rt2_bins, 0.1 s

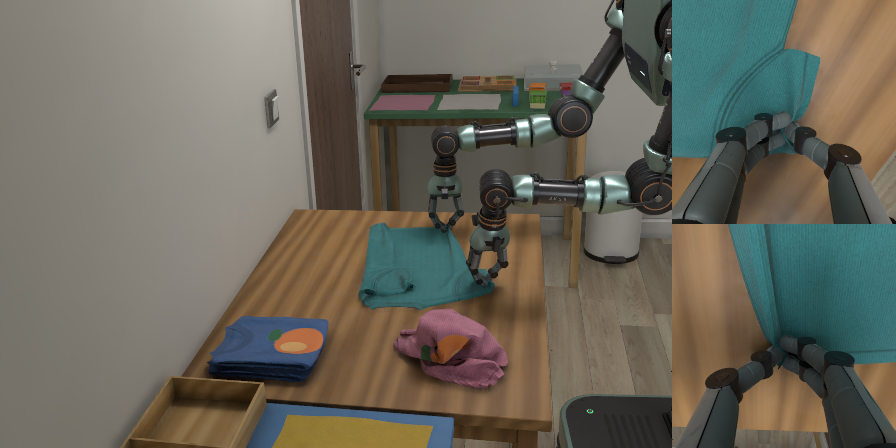R 549 -156 19, 1 2 -100, 100 4 1, 0, tips 0 -9 146, 12 4 147, -12 5 147. L 457 157 24, 8 -15 -98, -94 -35 -2, 0, tips 0 8 146, 12 -1 146, -12 -5 146. Base. Camera 533 1762 861, 15 -91 -39, -99 -13 -7

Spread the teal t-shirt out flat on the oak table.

0 129 128 130 130 129 128 255 128 128 128 128 128 128 128 128 128 130 128 134 126 134 125 255 128 128 128 128 128 128 128 128 128 128 128 128
